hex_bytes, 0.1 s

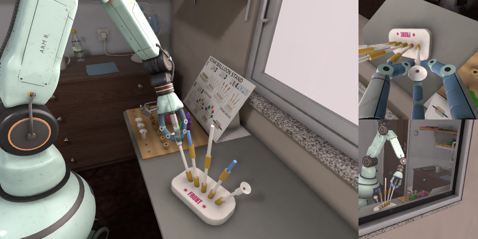R 8 471 599, 28 88 -37, -14 42 90, 12, tips 0 -15 147, 12 7 147, -11 6 146. Base. Camera 652, 2 56 83, 100 -3 0

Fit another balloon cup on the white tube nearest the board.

8007FE81A800800800FFD800800800800800800800800800800800800
